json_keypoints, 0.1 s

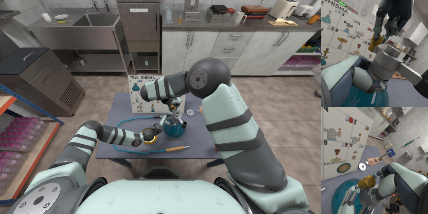R 499 -75 933, 0 0 -100, 40 -92 0, 14, tips 5 21 103, 12 57 105, 5 37 53, -8 36 47. L 453 -96 847, 8 -97 -22, -100 -9 0, 50, tips 13 -11 104, 18 -71 106, 4 -76 105, -10 -85 102. Base. Head 0 55. Camera 126 1 1460, 57 0 -82, 0 -100 0
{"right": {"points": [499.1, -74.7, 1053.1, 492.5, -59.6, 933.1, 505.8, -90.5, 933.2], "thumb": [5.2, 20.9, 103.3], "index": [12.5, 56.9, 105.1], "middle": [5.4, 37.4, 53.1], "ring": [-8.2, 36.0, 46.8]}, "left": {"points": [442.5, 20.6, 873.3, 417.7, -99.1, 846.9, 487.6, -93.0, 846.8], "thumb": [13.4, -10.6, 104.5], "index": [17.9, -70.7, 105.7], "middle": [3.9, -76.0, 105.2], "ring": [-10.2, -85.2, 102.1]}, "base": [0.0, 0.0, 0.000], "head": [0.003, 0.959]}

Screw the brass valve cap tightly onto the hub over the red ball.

{"right": {"points": [501.4, -72.8, 1053.4, 494.7, -57.4, 933.4, 508.1, -88.6, 933.4], "thumb": [7.8, 20.0, 103.3], "index": [12.9, 55.8, 104.8], "middle": [5.4, 37.0, 53.8], "ring": [-8.2, 35.6, 47.1]}, "left": {"points": [441.8, 20.3, 872.6, 425.0, -98.7, 846.1, 479.8, -93.7, 846.1], "thumb": [10.5, -37.4, 98.5], "index": [17.8, -54.2, 103.8], "middle": [3.8, -66.0, 104.0], "ring": [-10.9, -79.9, 103.1]}, "base": [-0.1, -0.1, -0.001]}
